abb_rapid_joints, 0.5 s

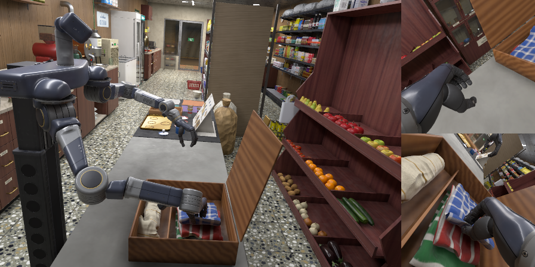R joints 42 60 -72 44 108 -75 -104, 582 -225 74, 17 20 -96, 1 98 20, 0, tips 15 36 125, 22 50 126, 4 51 127, -13 48 122, -27 49 109. L joints 72 81 -100 99 77 -34 19, 536 246 193, 11 -24 -96, -96 24 -17, 30, tips 15 -25 124, 21 -69 125, 4 -69 125, -12 -70 122, -27 -72 109. Torso joints 630. Base. Camera 537 -1126 745, 4 94 -33, 100 -2 8
T_ROB_R: MoveAbsJ [41.7,60.4,-72.3,43.6,107.9,-75.0,-103.8], vmax, fine, tool0;
T_ROB_R: g_MoveTo 0.0;
T_ROB_R: Set_thumb [14.7,35.7,125.1];
T_ROB_R: Set_index [21.7,50.4,125.7];
T_ROB_R: Set_middle [4.4,50.9,126.5];
T_ROB_R: Set_ring [-12.7,47.6,121.6];
T_ROB_R: Set_little [-27.2,49.1,109.4];
T_ROB_L: MoveAbsJ [71.8,81.3,-99.5,99.3,77.3,-33.8,19.2], vmax, fine, tool0;
T_ROB_L: g_MoveTo 29.9;
T_ROB_L: Set_thumb [15.0,-24.5,124.2];
T_ROB_L: Set_index [21.2,-69.5,125.4];
T_ROB_L: Set_middle [3.8,-69.5,125.1];
T_ROB_L: Set_ring [-12.4,-70.1,121.9];
T_ROB_L: Set_little [-27.2,-71.9,108.8];
Set_torso [630.3];
Set_base [0.0,0.0,0.0];

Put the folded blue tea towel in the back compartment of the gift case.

T_ROB_R: MoveAbsJ [41.6,60.4,-72.3,43.4,108.0,-75.1,-103.9], vmax, fine, tool0;
T_ROB_R: g_MoveTo 30.7;
T_ROB_R: Set_thumb [14.7,24.2,124.3];
T_ROB_R: Set_index [20.8,69.9,126.1];
T_ROB_R: Set_middle [4.0,70.0,125.0];
T_ROB_R: Set_ring [-12.2,68.4,121.3];
T_ROB_R: Set_little [-28.0,70.2,109.3];
T_ROB_L: Set_thumb [14.9,-23.8,124.2];
T_ROB_L: Set_index [21.1,-69.4,125.5];
T_ROB_L: Set_middle [4.3,-70.1,125.5];
T_ROB_L: Set_ring [-12.4,-70.3,122.0];
T_ROB_L: Set_little [-27.2,-72.0,108.7];
